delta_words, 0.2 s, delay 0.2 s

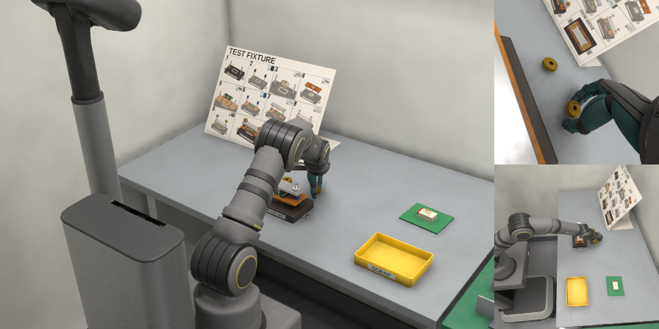R 143 940 1457, 0 100 0, 24 0 97, 35, tips 13 17 104, 20 64 105, 5 65 105. Base. Camera 952, -3 50 86, 100 5 0

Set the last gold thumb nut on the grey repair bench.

R up 5 open 6t500496500i501503500m500501500
